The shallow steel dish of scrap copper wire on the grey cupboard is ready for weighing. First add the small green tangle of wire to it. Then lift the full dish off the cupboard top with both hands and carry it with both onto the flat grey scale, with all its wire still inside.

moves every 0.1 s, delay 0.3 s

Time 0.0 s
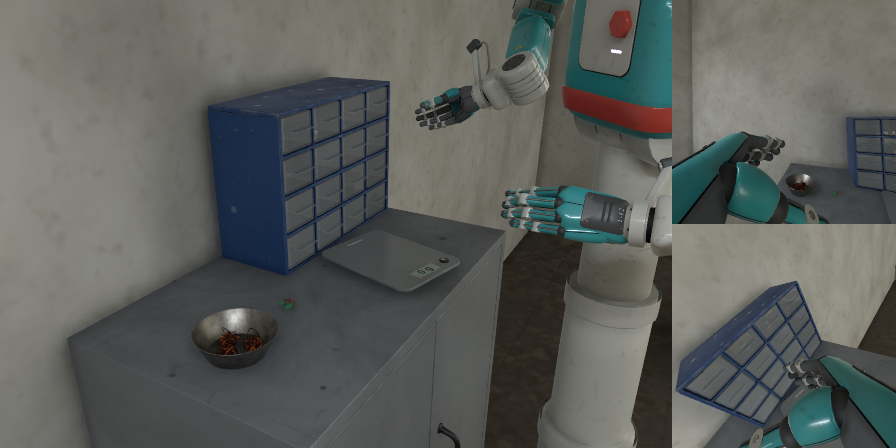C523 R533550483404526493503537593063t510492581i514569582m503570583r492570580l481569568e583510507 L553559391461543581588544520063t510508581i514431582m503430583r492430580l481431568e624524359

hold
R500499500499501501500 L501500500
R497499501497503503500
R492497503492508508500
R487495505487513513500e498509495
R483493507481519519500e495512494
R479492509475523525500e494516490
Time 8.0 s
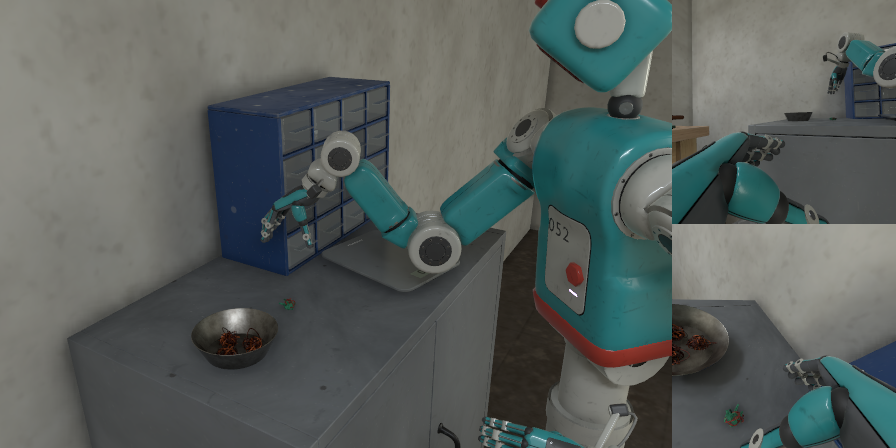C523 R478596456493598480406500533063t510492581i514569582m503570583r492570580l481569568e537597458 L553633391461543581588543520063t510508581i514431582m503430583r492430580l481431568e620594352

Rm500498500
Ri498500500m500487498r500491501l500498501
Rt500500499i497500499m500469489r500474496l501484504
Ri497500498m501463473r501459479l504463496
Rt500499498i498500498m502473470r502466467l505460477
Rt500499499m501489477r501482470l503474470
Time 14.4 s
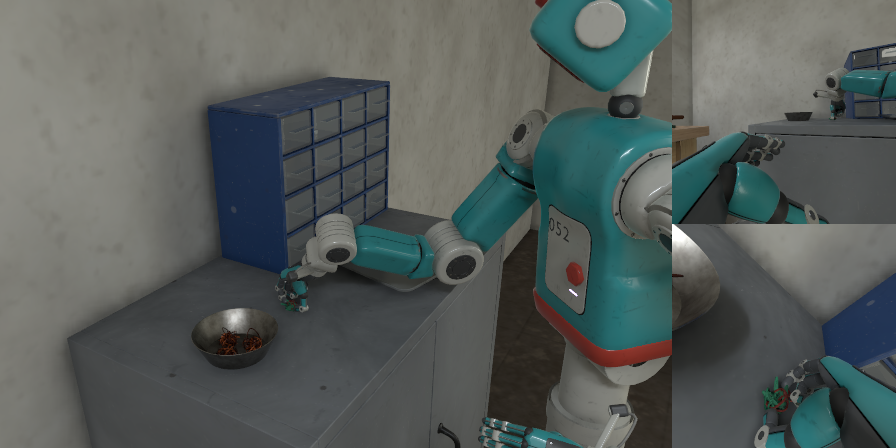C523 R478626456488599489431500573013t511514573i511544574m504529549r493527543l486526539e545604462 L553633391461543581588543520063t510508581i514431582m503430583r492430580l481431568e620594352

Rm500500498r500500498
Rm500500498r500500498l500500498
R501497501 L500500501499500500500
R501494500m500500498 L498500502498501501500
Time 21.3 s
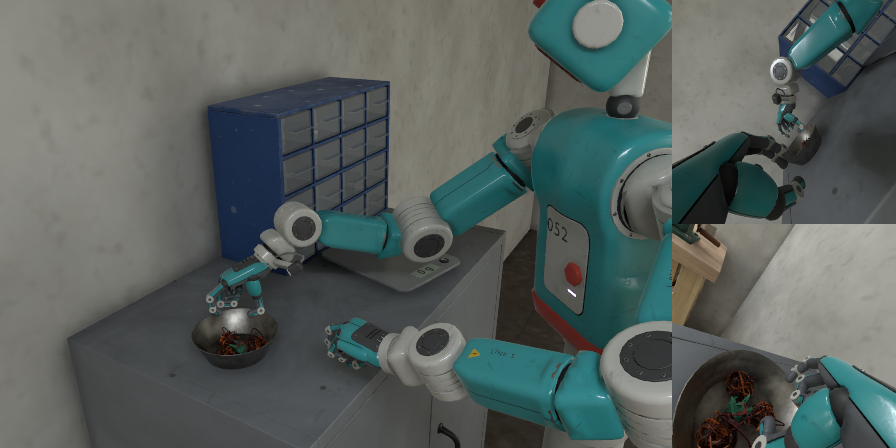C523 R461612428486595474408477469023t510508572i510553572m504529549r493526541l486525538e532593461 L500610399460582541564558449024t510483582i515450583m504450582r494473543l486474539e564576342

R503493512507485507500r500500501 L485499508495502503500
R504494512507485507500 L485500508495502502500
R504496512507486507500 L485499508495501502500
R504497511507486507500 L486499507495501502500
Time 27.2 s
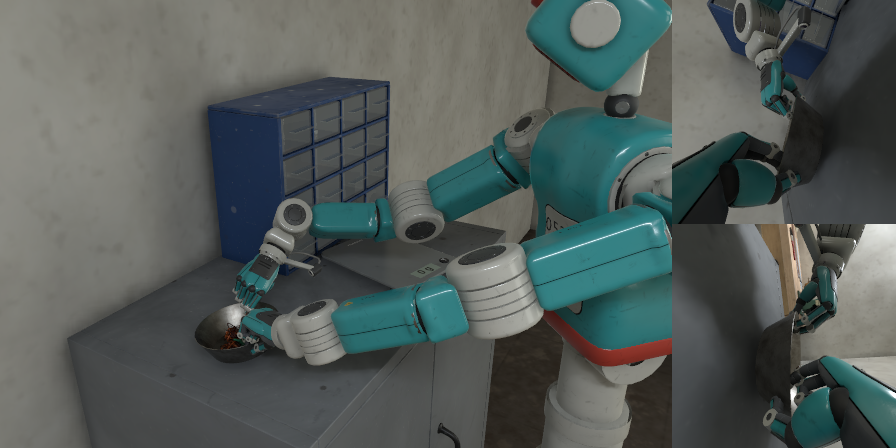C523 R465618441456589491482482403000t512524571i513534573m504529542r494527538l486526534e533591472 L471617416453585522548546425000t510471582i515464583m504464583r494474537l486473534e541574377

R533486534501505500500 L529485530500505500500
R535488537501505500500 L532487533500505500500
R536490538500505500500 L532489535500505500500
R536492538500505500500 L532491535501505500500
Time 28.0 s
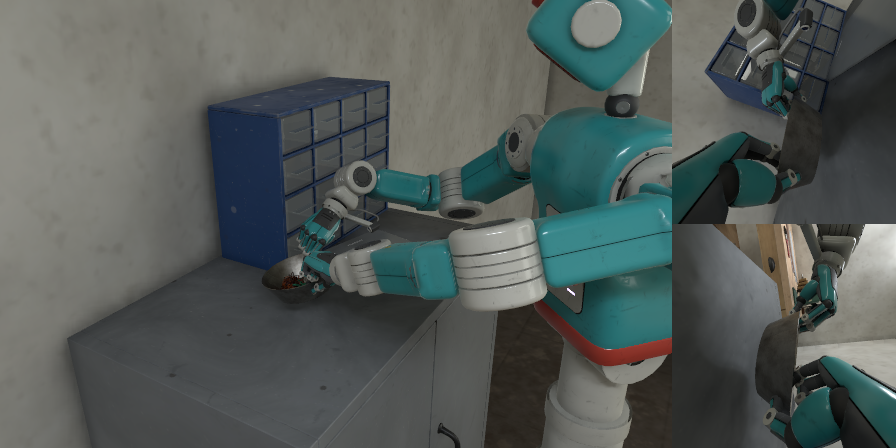C523 R490609468455589497470481406000t513525571i512534573m504530541r494527538l486527534e559590500 L493608443457585528538546420000t510471582i515464583m504463584r494474537l486473534e540566375

R537499538501505500500 L532498537500505500500e502517522
R537500538501505500500 L532500537500505500500e505521523
R537502538500505500500 L532501537500505500500e507521527
R535504536500505500500 L531502535500505500500e510523527
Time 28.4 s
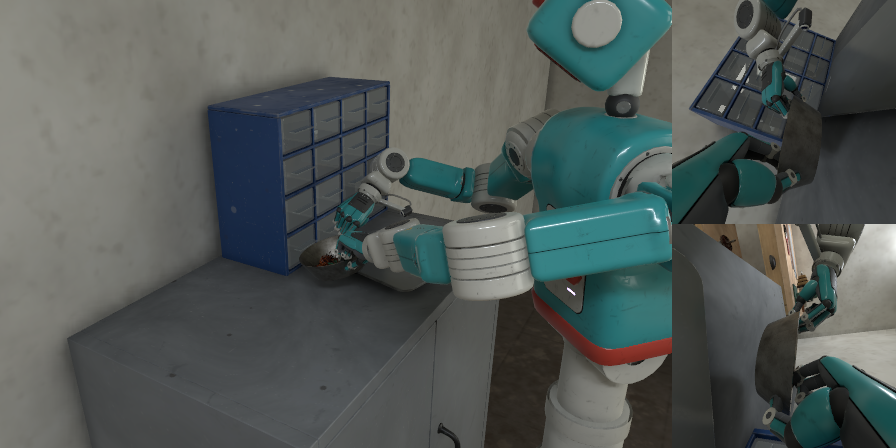C523 R504608484455589500463482409000t513525571i512534573m504530541r494527538l486527534e575591502 L505607459458585531532546417000t510471582i515464583m504463584r494474537l486473534e540570383

R531505532501505500500 L528504531501504501500e512523526
R526506527501504499500 L523506526501504501500t505471479i497518490r500499500l500499500e513520523
R522508521500503499500 L519506521500503500500e513516520
R517508516500502500500 L515506515500502500500e512513517
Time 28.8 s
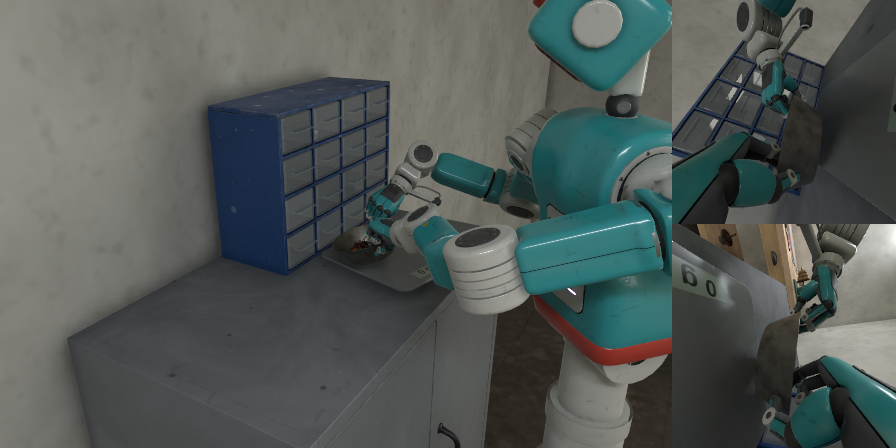C523 R518610500455589503457481412000t513524571i513534573m504530541r494527538l486527534e587593499 L517608474461585534526546415000t510471582i515464583m504463584r494474537l486473534e543579394

R513507511500502500500 L511506510500502500500e510510512
R508505507 L508505506
R504503503
R502501501501500500500
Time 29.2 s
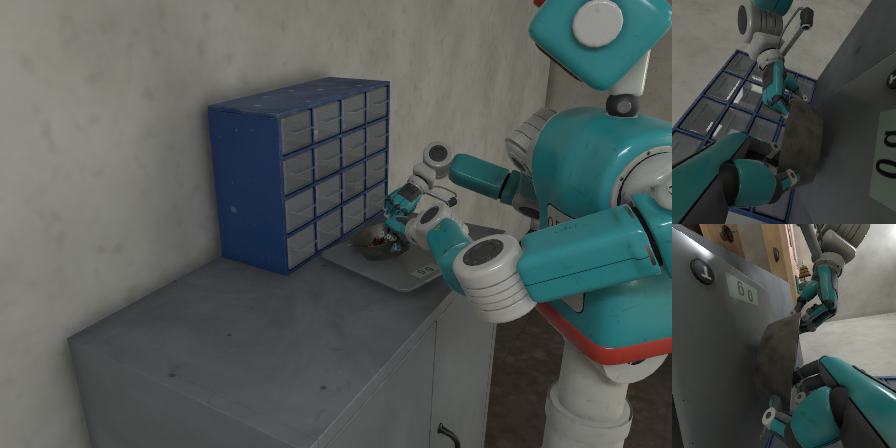C523 R525613507455589505454481413000t513524571i513534573m504530541r494527538l486527534e592593498 L523612482462585536523546414000t510471582i515464583m505463584r494473538l486473534e548585400

L501499499
hold
R501499499t500516488r500501499l500501499
hold
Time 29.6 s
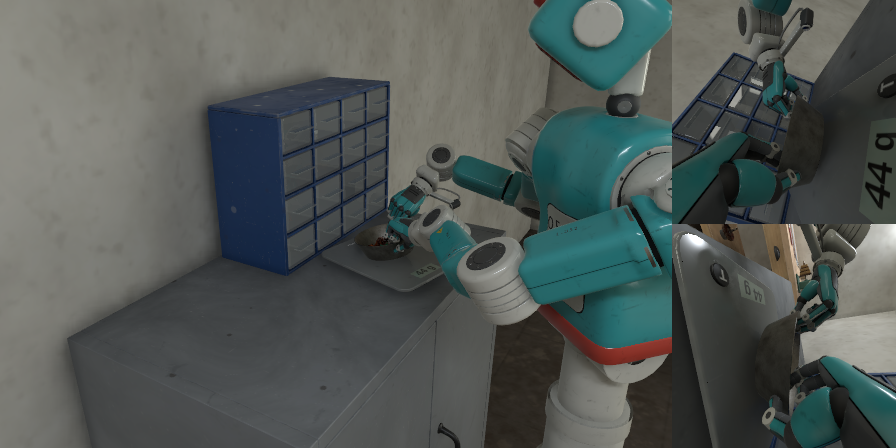C523 R526614508455589505453482414000t513524571i512534573m504530541r494527538l486527534e592593497 L524612483462585536523546414000t510471582i515464583m505463584r494473538l486473534e549586402

hold
R500501499 L501501498
R500504500 L501504498
R501505500 L501505498e505507502
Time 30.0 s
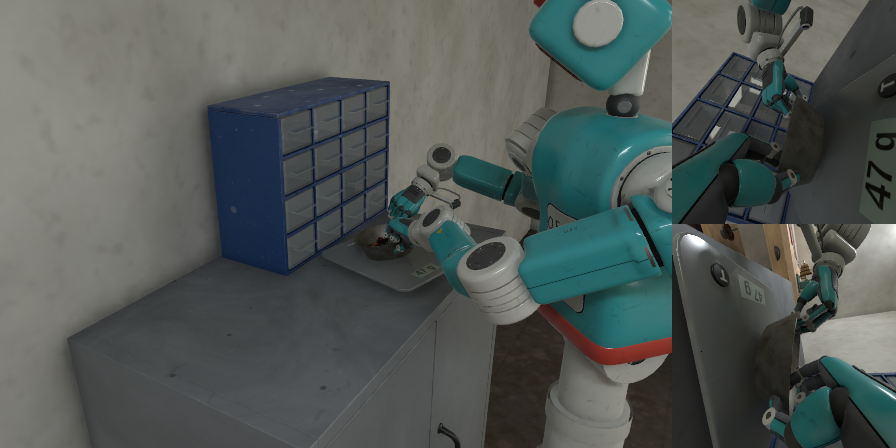C523 R526614508455589505453482414000t513524572i512534573m504530541r494528537l486527533e592593497 L524612483462585536523546414000t510471582i515464583m505463584r494473538l486473534e549586402

R501505499 L501504498e506508502
R501505499 L501504498e505507502
R500506500 L501505498e504505502
R500506500 L501505499e505505502
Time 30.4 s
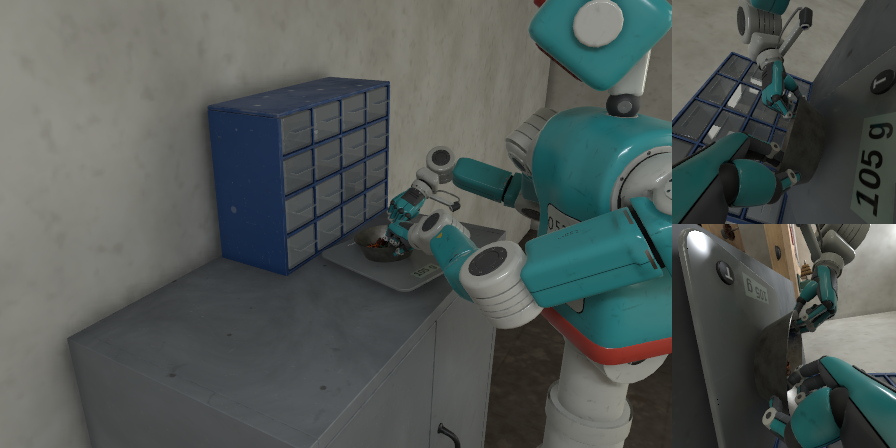C523 R526616508455589505453482414000t513524572i512534573m504530541r494528537l486527533e592593497 L524614483462585536522546414000t510471582i515464583m505463584r494473538l486473534e550588402

R501498500 L501498499e499498501
hold
hold
hold
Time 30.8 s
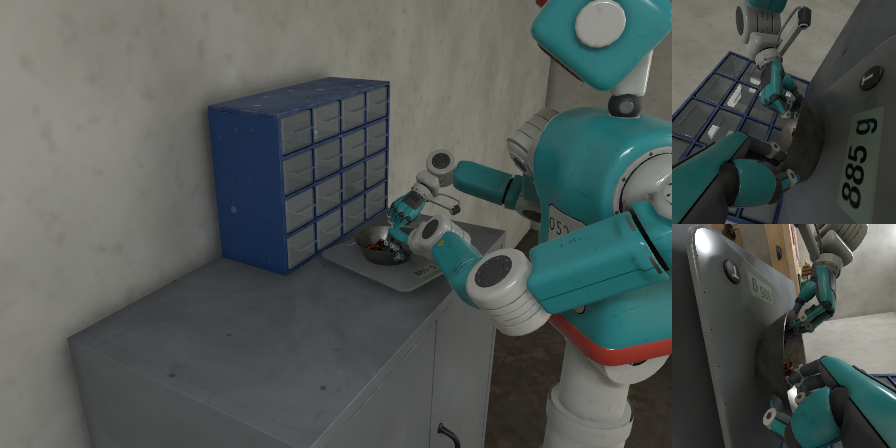C523 R526616508455589505453482413000t512525571i512534573m504530541r494528537l486527533e592594497 L524616482462585536523546414000t510471582i515464583m505463584r494473538l486473534e552589402

hold
hold
R501499499 L502499499
hold
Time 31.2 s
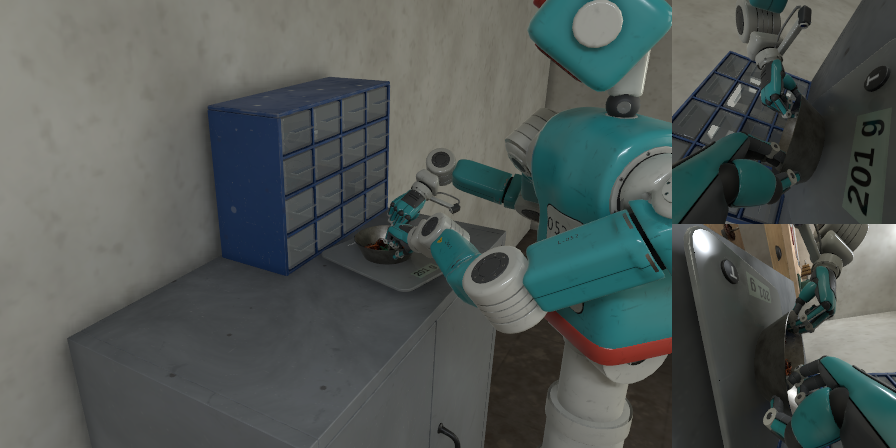C523 R526616508456589505453482414000t512525571i512534573m504530541r494528537l486527533e592594497 L524615483462585536522546414000t510471582i515464583m505463584r494473538l486473534e551589402

hold
hold
R501499499
hold
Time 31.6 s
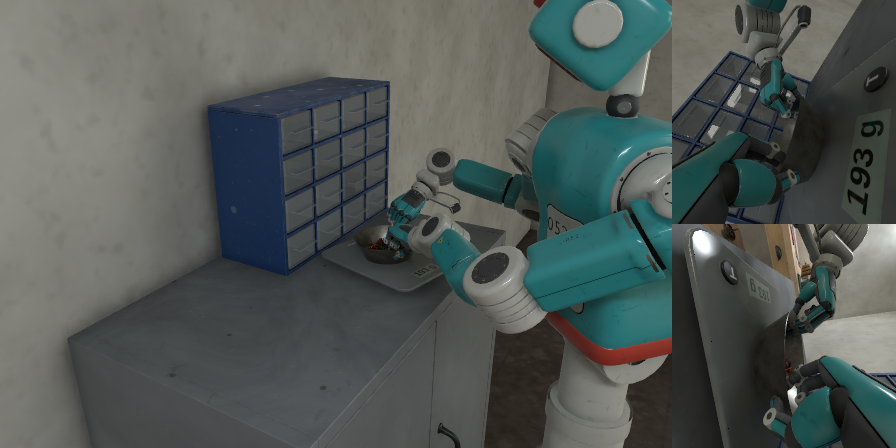C523 R526616508456589505453482414000t512525571i512534573m504530541r494528537l486527533e592594497 L524615483462585536523546414000t510471582i515464583m505463584r494473538l486473534e551589402

hold
hold
Rt500513491i503485488 Lt505476485i497514492m498516490
Rt500505497i501493496 Lt502490496i499506498m499507497
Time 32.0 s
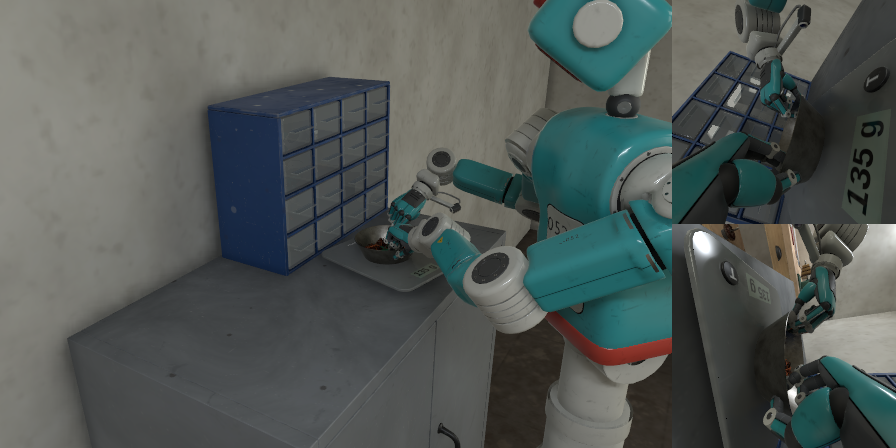C523 R526616508455589505453482414000t512525571i512534573m504530541r494528537l486527533e592594497 L524615483462585536523546414000t510471582i515464583m505463584r494473538l486473534e551589402

R500500499t500499500i500501500 L501498497t500501500i500499500m500499500
Rt500497500i499503500 Lt500502500i499497500m500497500
R500499499t500495500i499504499 L501498498t500504500i500495500m500495500
Rt499492500i499509499m500499503r500499502l500500501 Lt500509499i500491499m500492499r500501502l500501502
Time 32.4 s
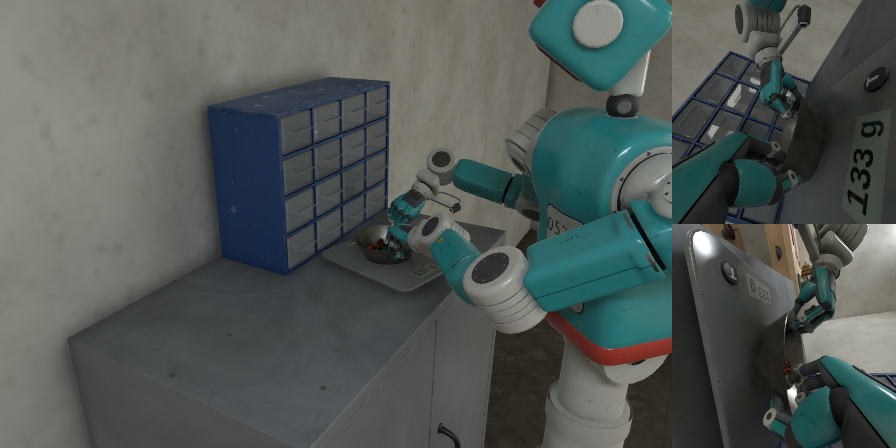C523 R526616508456589505453482414000t513524571i513535574m504530541r494528537l486527533e592594497 L524615483462585536523546414000t510473582i516463583m504462584r494473538l486473534e551589402

Rt499495501i499507500m500500504r500499504l500499503 Li500494500m500495499
Rt499498500m500500504r500499503 Lt500506500i500497500m500498499l500502502
Rt499501500m500500504l500499504 Lr500500504l500501503
Rt500501500m500500503r500500503 Lt500500501e503503502
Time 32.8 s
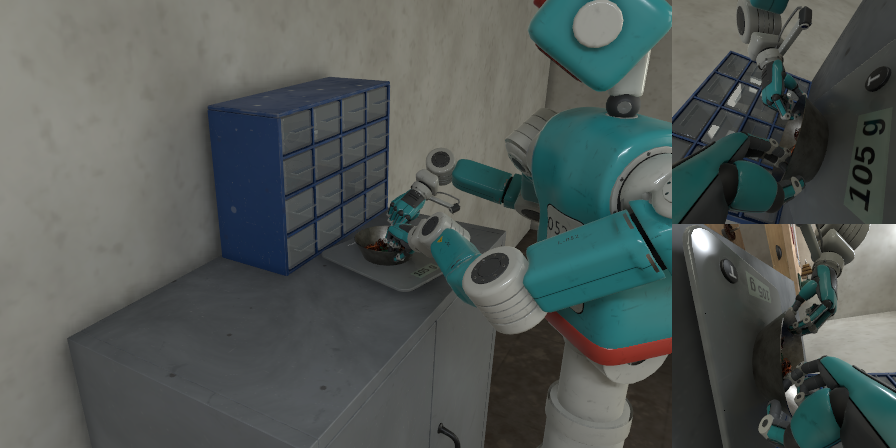C523 R526616508456589506453482414009t512517571i512543573m504529544r494527539l486527534e592594497 L524615482462585536523546414015t510480582i515456582m505455583r494473539l486473535e551589402

R501498499m500499503l500499503 L502498498
R502497500 L502497498l500500502
R502496500r500500501 L502496498r500500501
R503493501 L502493496
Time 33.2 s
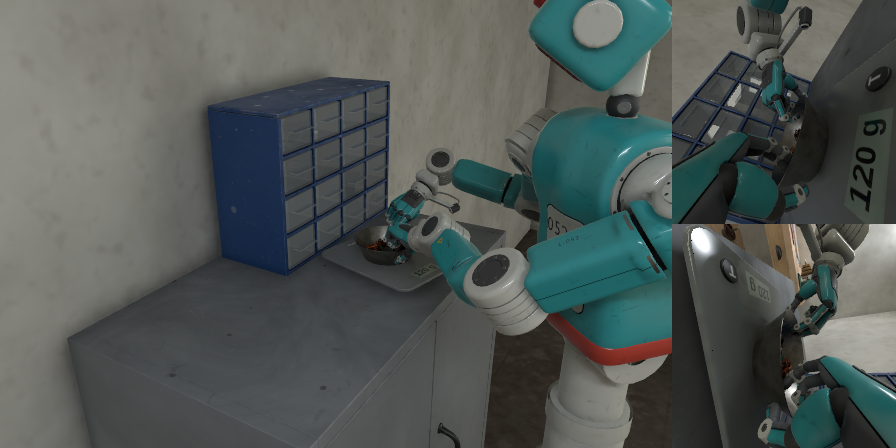C523 R526616508456589505453482414009t511518572i511544573m504529548r494527542l486526538e592593497 L524615482462585536523546414017t510482582i515456583m505456583r494474543l486474538e552590402

R504489501 L503489493
R507485501 L505485489
R510481499 L508482485
R515478496 L513478478
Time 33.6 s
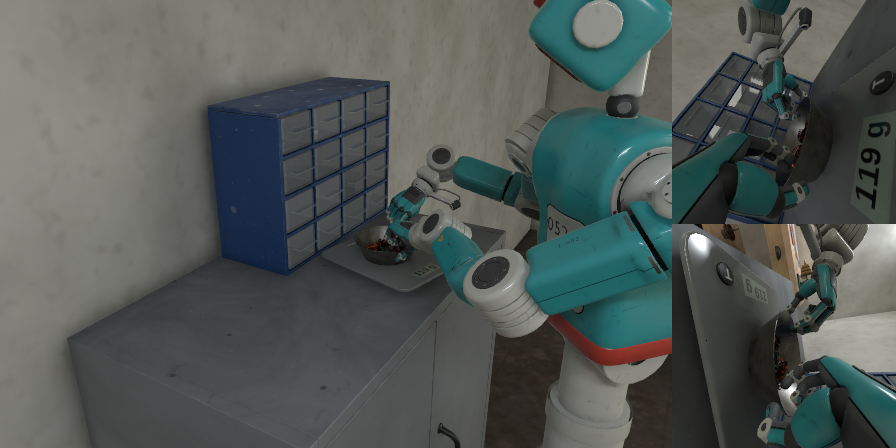C523 R526613509456589505453482414008t511518572i511544573m504528549r494527543l486525539e592593498 L524612481462585536523546414016t510482582i515456583m505456583r494474544l486475540e550589400

R520477493 L517477471
R520480491 L516480471
R517485492 L514485476e495496480
R512490494 L510490483
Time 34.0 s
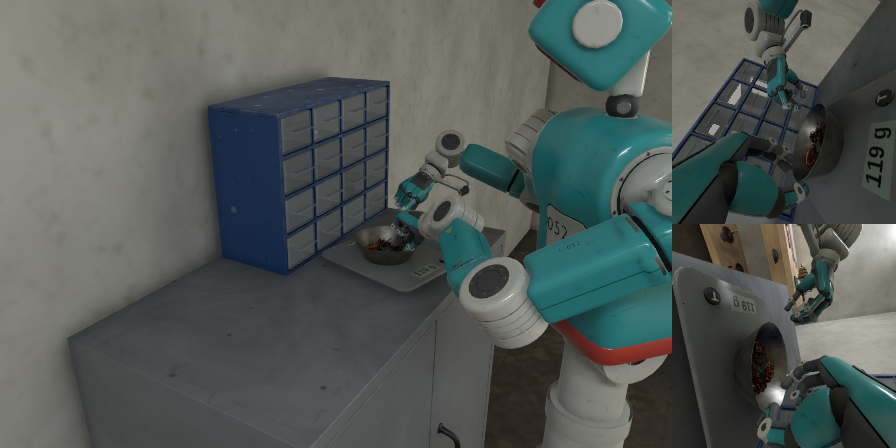C523 R532605508456589506453482413008t511518572i511544573m504528549r494527543l486525539e596591497 L529604472462585536523546414016t510482582i515456583m505456583r494474544l486475540e548589391

R508493496 L507493489
R505496498 L504496494
hold
R501499499
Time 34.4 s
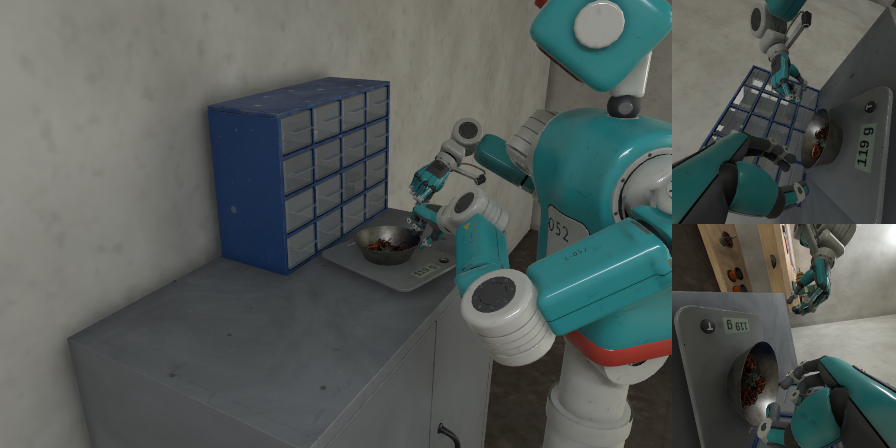C523 R537600506456589506453482413008t511518572i511544573m504528549r494527543l486525539e600590496 L533599465462585536523546414016t510482582i515456583m505456583r494474544l486475540e547588384

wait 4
R501499498 L500499499
hold
hold
hold
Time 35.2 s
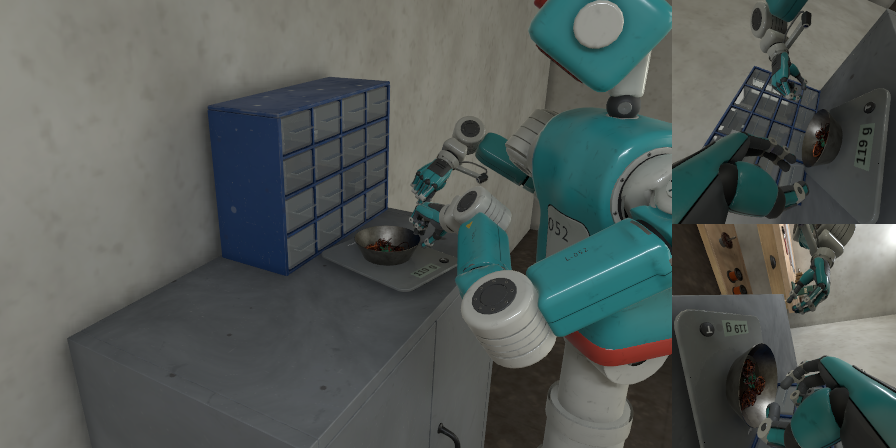C523 R537600505456589505453482413008t511518572i511544573m504528549r494527543l486525539e600590496 L533599464462585536523546414016t510482582i515456583m505456583r494474544l486475540e547588384

hold
hold
hold
hold
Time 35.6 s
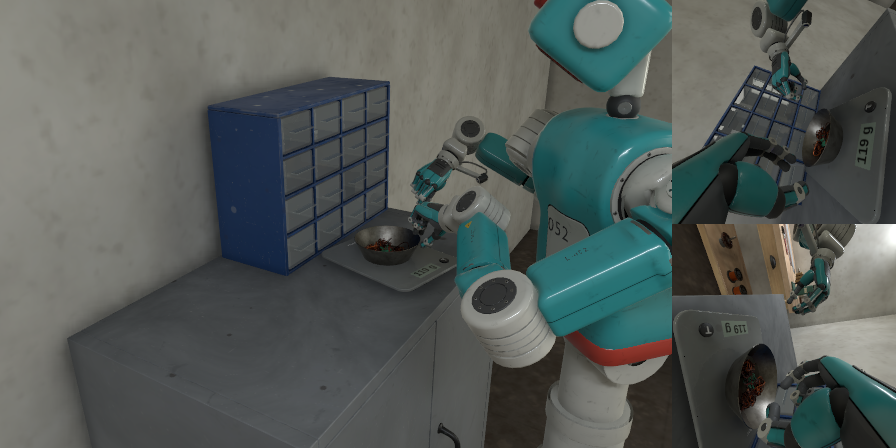C523 R537600505456589505453482413008t511518572i511544573m504528549r494527543l486525539e600590496 L533599464462585536523546414016t510482582i515456583m505456583r494474544l486475540e547588384

hold
hold
hold
hold
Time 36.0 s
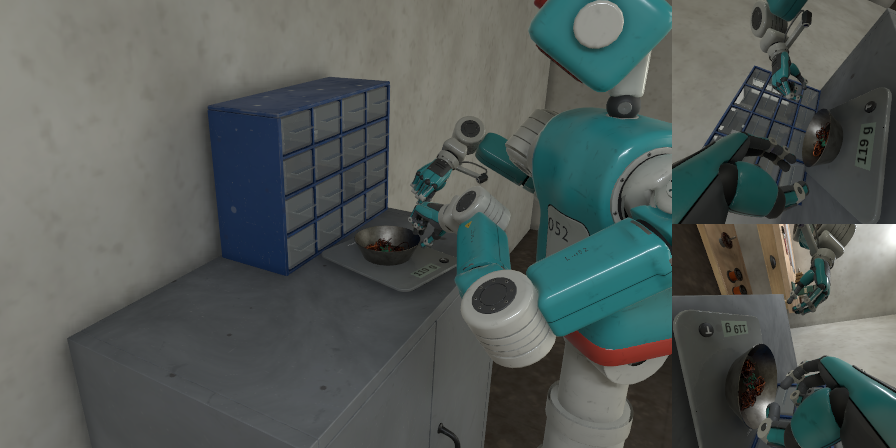C523 R537600505456589505453482413008t511518572i511544573m504528549r494527543l486525539e600590496 L533599464462585536523546414016t510482582i515456583m505456583r494474544l486475540e547588384

done
